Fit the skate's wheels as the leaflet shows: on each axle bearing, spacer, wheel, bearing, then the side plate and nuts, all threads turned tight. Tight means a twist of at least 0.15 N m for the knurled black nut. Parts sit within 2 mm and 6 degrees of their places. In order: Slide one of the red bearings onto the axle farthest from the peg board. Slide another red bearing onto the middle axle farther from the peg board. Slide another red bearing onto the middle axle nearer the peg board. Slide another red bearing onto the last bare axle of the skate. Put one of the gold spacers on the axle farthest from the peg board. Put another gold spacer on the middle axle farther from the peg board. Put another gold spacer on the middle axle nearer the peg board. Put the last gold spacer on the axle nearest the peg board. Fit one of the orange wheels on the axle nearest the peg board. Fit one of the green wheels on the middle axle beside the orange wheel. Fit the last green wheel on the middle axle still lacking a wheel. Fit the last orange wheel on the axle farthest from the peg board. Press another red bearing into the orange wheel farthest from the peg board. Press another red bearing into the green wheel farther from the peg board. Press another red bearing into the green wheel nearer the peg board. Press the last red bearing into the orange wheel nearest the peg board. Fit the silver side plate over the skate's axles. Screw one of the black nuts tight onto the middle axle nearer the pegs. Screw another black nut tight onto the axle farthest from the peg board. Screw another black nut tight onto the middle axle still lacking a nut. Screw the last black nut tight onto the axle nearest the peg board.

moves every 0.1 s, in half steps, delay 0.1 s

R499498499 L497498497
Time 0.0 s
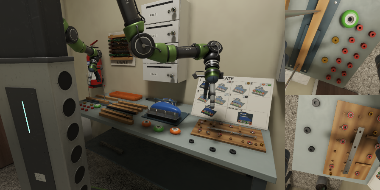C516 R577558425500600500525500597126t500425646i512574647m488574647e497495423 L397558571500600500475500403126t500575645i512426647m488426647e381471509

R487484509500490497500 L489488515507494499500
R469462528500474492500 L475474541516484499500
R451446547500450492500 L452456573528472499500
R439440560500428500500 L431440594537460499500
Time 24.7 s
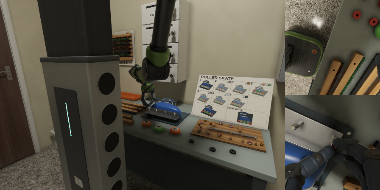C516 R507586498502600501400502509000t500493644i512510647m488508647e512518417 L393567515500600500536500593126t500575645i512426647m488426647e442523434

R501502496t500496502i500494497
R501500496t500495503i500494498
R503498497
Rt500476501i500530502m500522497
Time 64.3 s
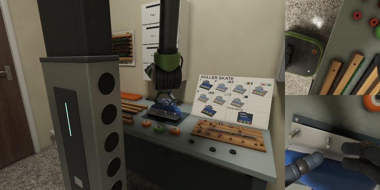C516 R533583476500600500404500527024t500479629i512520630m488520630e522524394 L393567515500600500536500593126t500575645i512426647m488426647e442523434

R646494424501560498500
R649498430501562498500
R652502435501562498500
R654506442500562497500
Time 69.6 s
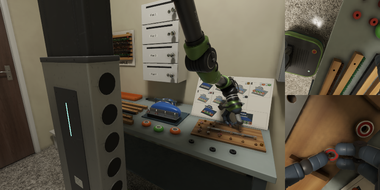C516 R622602450500600500482500598009t500486627i512512630m488512630e557513414 L394567515500600500536500593126t500575645i512426647m488426647e442523434

R414396524500462500500
R382410534500448500500
R360430541500438500500
R349446545500434500500
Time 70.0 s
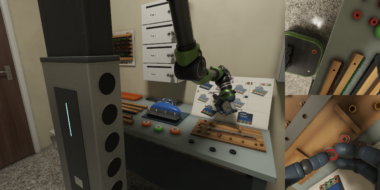C516 R607585455501600500461500592009t500486628i512512630m488512630e541520406 L393567515500600500536500593126t500575645i512426647m488426647e442523434

R346460545499432502500
R345470547499432502500
R342480547500432503500
R342488547502432501500
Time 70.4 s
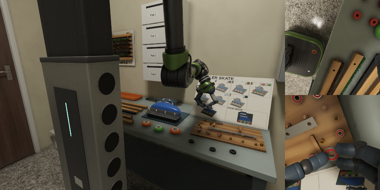C516 R585579462501600499432501573009t500486628i512512630m488512630e531523399 L393567515500600500536500593126t500575645i512426647m488426647e442523434

R342494547502432501500t500506496
R342500547502434501500
R344508548500436503500
R352516545500444503500
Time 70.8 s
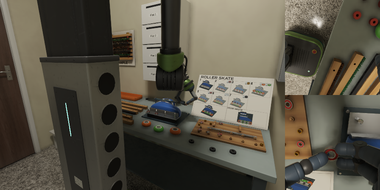C516 R558577470501600500409501541009t500486628i512512630m488512630e524524393 L393567515500600500536500593126t500575645i512426647m488426647e442523434

R373522539500460503500
R404522529502476501500
R445516516
hold
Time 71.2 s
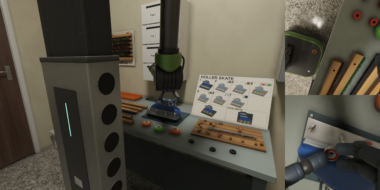C516 R534581477501600500401501515009t500486628i512512630m488512630e521524394 L393568516500600500536500593126t500575645i512426647m488426647e442523434

hold
hold
R500500497
hold
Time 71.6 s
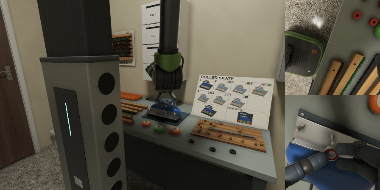C516 R533582478501600500401500514009t500486628i512512630m488512630e521524394 L393567515500600500536500593126t500575645i512426647m488426647e442523434

hold
R500500497
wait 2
R500510497500500497500
R498522496501500493500
R497530497501500490500
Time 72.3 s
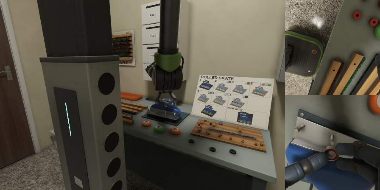C516 R533583478501600500401501514009t500486628i512512630m488512630e521524394 L393567516500600500536500593126t500575645i512426647m488426647e442523434

R497530497501500490500
R498526499
R500520497
R498516499
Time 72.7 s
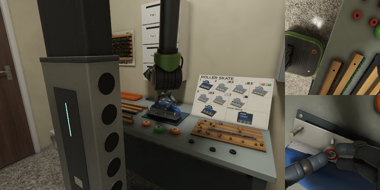C516 R532587478506600500401506514009t500486628i512512630m488512630e521524395 L393567516500600500536500593126t500575645i512426647m488426647e442523434

R500512497
hold
Rt500507496i500496499m500496499
hold
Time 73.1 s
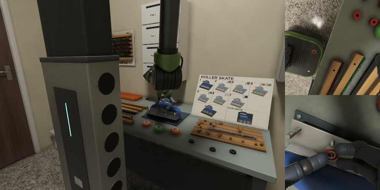C516 R532589478506600500401506514009t500486627i512512630m488512630e521524395 L393567515500600500536500593126t500575645i512426647m488426647e442523434

hold
R500502497t500503498i500498499m500498499
R500500497t500499500i500500499m500500499
R500496497t500498501i500501500m500501500
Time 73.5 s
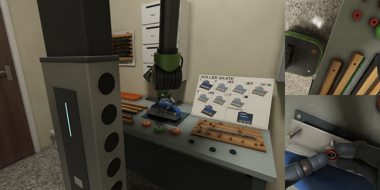C516 R532589478506600500401506514009t500486627i512512630m488512630e521524395 L393568515500600500536500593126t500575645i512426647m488426647e442523434

R501492498500500503500t500497501i500502500m500502500
R508474496501500517500t500498500m500502500
R514462496503500531500t500499500i500504500m500504500
R512466495503500531500t500499501i500503500
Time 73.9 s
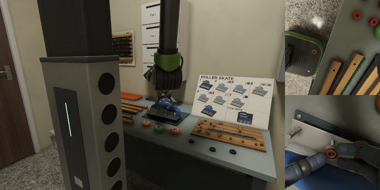C516 R533587478501600500401501514013t500483628i512514630m488514630e522524394 L393568516500600500536500593126t500575645i512426647m488426647e442523434

R508480496
Rt500499502
hold
Ri500501501
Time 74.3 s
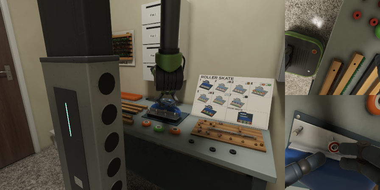C516 R534584477490600501402490514017t500482629i512516630m488516630e522524393 L394567515500600500536500593126t500575645i512426647m488426647e442523434

Rt500497507i500490503m500490503
Rt500511506
Rt500511506i500490503m500490503
Rt500511506i500489502m500489502
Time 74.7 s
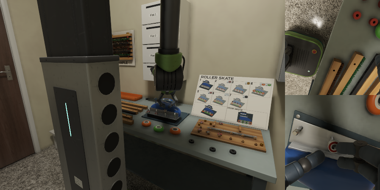C516 R534584477490600501402490514007t500485635i512509633m488509633e522524393 L393567516500600500536500593126t500575645i512426647m488426647e442523434

Rt500508506i500489502m500489502
Rt500502506i500492502m500492502
Rt500499506i500498504m500498504
Ri500501505m500501505
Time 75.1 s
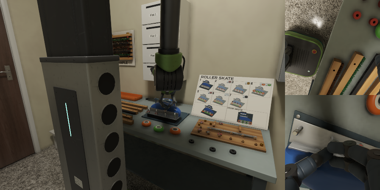C516 R534584477490600501402490514000t500492642i512501637m488501637e522524393 L393567516500600500536500593126t500575645i512426647m488426647e442523434

Ri500503505m500503505
Ri500505505m500505505
Ri500506505m500506505
hold
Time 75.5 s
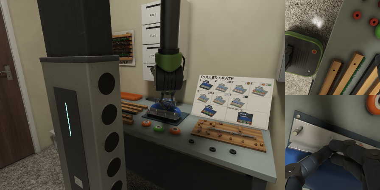C516 R534584477490600501402490514000t500491646i512505643m488505643e522524393 L393567516500600500536500593126t500575645i512426647m488426647e442523434

hold
R500506497m500501501
R498512496
R498518496
R498520496i500500501
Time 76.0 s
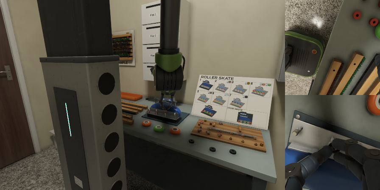C516 R534585477490600501402490514000t500491646i512508646m488508646e522524393 L393567516500600500536500593126t500575645i512426647m488426647e442523434

R500526494t500499499m500500501
R500528494i500501502m500501502
R500534494i500502503m500502503
R501534496i500503503
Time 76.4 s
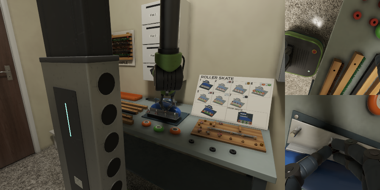C516 R534586478490600502401490514000t500491645i512507646m488507646e522524393 L393567515500600500536500593126t500575645i512426647m488426647e442523434

R501532493i500504504m500503504
hold
hold
Rt500501501i500503499m500503499
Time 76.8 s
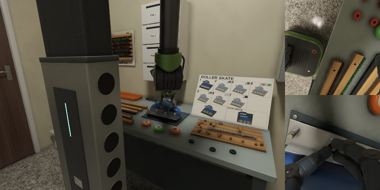C516 R534587478490599502402490514000t500490645i512506647m488506647e522524393 L393567515500600500536500593126t500575645i512426647m488426647e442523434

R502524494t500502502i500505499m500505498
R502524494t500503502i500507498m500508498
R500524494497500495500i500507500m500507499
R497528495498500490500i500507502m500506502
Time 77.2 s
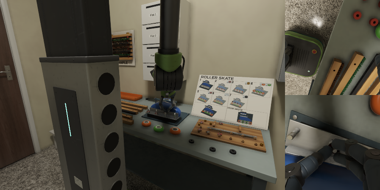C516 R534589478491600502402490514000t500492646i512509644m488509644e522524393 L393568515500600500536500593126t500575645i512426647m488426647e442523434

R495532493496500486500t500499501i500504505m500504505
R495538493496500486500
R495542493496500489500t500496499i500494502m500493502
R498542493t500494497i500493501m500491501
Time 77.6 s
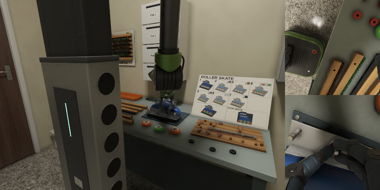C516 R534590477497600501401497514000t500493647i512509645m488509645e522524394 L393567515500600500536500593126t500575645i512426647m488426647e442523434

R501540493t500494496i500493501m500490501
R504538493m500494502
R506532492t500501499i500504504m500503503
R508530491t500503502i500511505m500511504
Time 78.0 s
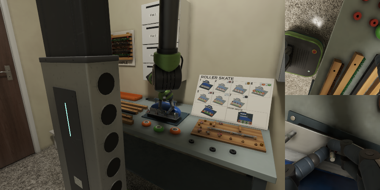C516 R533594478499600501401499514000t500487643i512501645m488500646e521524395 L393568515501600500536500593126t500575645i512426647m488426647e442523434

hold
Rt500505503i500510502m500510502
Rt500507502i500514502m500515502
R505524491t500499502i500530502m500530502
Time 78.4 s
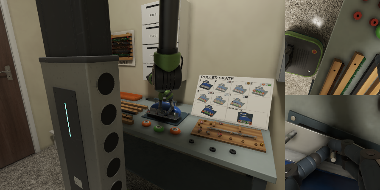C516 R533594478500600501401500515000t500489645i512503645m488503645e522524395 L393567515500600500536500593126t500575645i512426647m488426647e442523434

R501504493t500470500i500534502m500535502
R494482495t500467500
R494458498
R496440502t500491498i500507500m500508500
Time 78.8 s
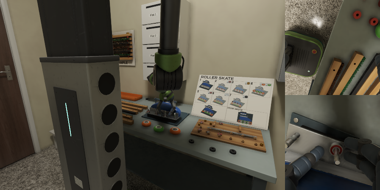C516 R534594477500600500401500515042t500472647i512531647m488531647e522524394 L394567515500600500536500593126t500575645i512426647m488426647e442523434

R498454499t500493495i500504495m500504495
Rt500504484i500494484m500494484
R500492497t500506485i500493485m500493485
Rt500509489i500492489m500491489
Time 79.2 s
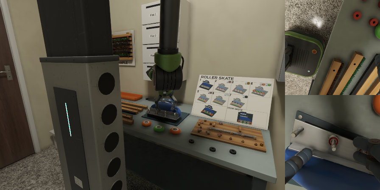C516 R533586477500600500401500515054t500463637i512534638m488534638e522524394 L393567515500600500536500593126t500575645i512426647m488426647e442523434

Rt500510496i500491496m500491496
Rt500510499i500490499m500490499
Rt500510499i500491499m500491499
Rt500511495i500492497m500492497
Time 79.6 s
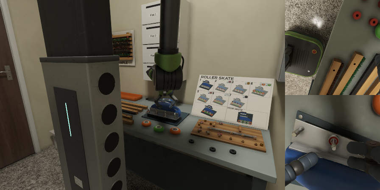C516 R533586477500600500401500515032t500475630i512524631m488524631e522524394 L393567516500600500536500593126t500575645i512426647m488426647e442523434

Rt500502500i500499500m500498500
Rt500503499i500498500m500498500
Rt500509496i500492498m500492498
Rt500500501i500500501m500500501
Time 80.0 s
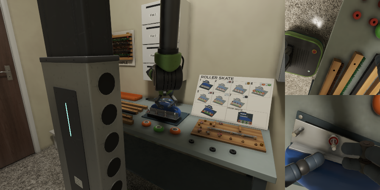C516 R533586477500600500401500515018t500483627i512518630m488518630e522524394 L393567516500600500536500593126t500575645i512426647m488426647e442523434

R506496492500502500500t500500501i500499500m500499500
R528486474500506500500t500496502i500503501m500503501
R556476450500516500500t500496502i500502501m500502501
R589474420500532500500t500496501i500503501m500503501
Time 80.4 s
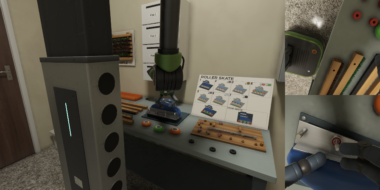C516 R536585475500600500401500516018t500483628i512518630m488518630e522524393 L393568516500600500536500593126t500575645i512426647m488426647e442523434

R611478403500546500500
R624494390500556500500
R627512387498558499500
R623536389498560499500
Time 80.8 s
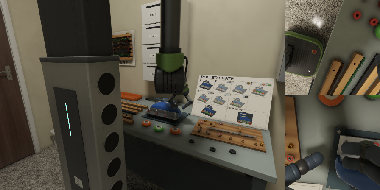C516 R554582459499600500409499542024t500479629i512520631m488520631e522525383 L393567515500600500536500593126t500575645i512426647m488426647e442523434

R612554399500554497500
R589570420500544497500
R561570444498528496500
R533550470
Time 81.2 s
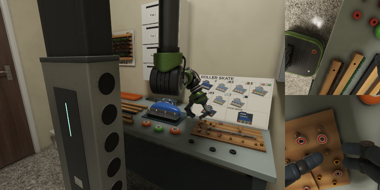C516 R572591444499600500425499567024t500479629i512520631m488520631e520525379 L393567515500600500536500593126t500575645i512426647m488426647e442523434

R513524488498506499500
hold
hold
R498518499501488498500
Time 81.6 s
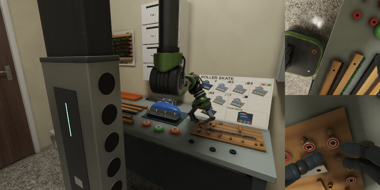C516 R575596441499600500428500570024t500479629i512520631m488520631e520525380 L393567515500600500536500593126t500575645i512426647m488426647e442523434

R500534500501476498500
R498550499501472498500
R499550502501478498500
R498542499
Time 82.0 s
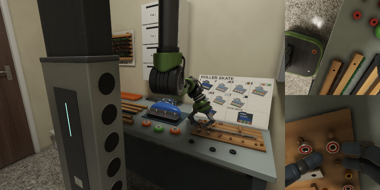C516 R575601441500600500421500561024t500479629i512520631m488520631e520525380 L393567515500600500536500593126t500575645i512426647m488426647e442523434

R498530499
R498516499500498500500
hold
hold
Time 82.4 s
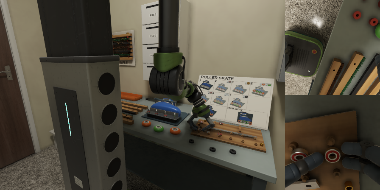C516 R575606442500600500418500558024t500479629i512520631m488520631e520525380 L393567515500600500536500593126t500575645i512426647m488426647e442523434

Rt500500501
hold
Rt500503501i500496500m500496500
Rt500504501i500495500m500495500
Rt500505500i500495500m500495500
R498504499t500505500i500495500m500495500
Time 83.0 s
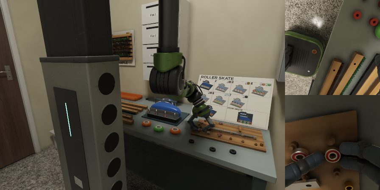C516 R575606441501600500418501558018t500481630i512516631m488516631e520525380 L393567515500600500536500593126t500575645i512426647m488426647e442523434

Rt500505500i500495500m500495500
Rt500505500i500495500m500495500
Rt500499500i500498500m500500499
Rt500503498i500498498m500498498
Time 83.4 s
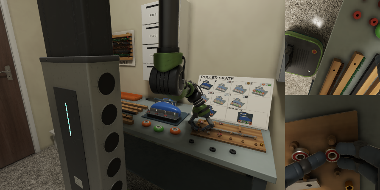C516 R575606441501600500418501558013t500483630i512513631m488513631e520525380 L393567515500600500536500593126t500575645i512426647m488426647e442523434

Rt500506496i500497497m500496497
Rt500509496i500495497m500495498
R498500499m500495498
R498488499t500507497
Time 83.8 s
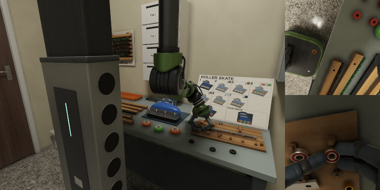C516 R575606442500600500418500558011t500485628i512513630m488513630e520525380 L393567515500600500536500593126t500575645i512426647m488426647e442523434

R497470500
R495440503500494500500t500503499
R488410511500488500500t500505498i500494497m500494497
R470392527500476500500
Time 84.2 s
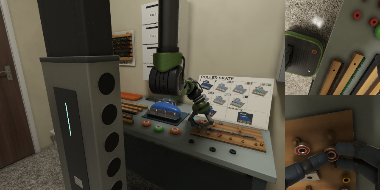C516 R575600442500600500417500556009t500486628i512512630m488512630e519525379 L393567515500600500536500593126t500575645i512426647m488426647e442523434

R448390545500466500500
R426408566500458500500
R410430581500456500500
R400460591500456500500
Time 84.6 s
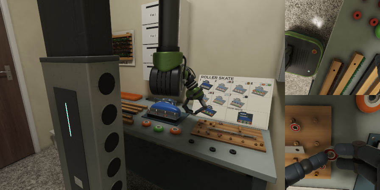C516 R564581452501600500407501536009t500485629i512511630m488511630e520524377 L393567515500600500536500593126t500575645i512426647m488426647e442523434

R398482592499460502500
R411506580500468503500
R431520562500478503500
R458520538
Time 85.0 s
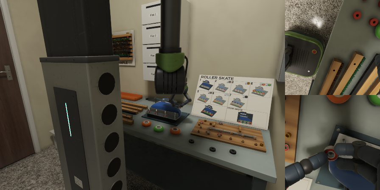C516 R548581466501600499401501516009t500485629i512511630m488511630e522525383 L393567516500600500536500593126t500575645i512426647m488426647e442523434

hold
hold
hold
hold
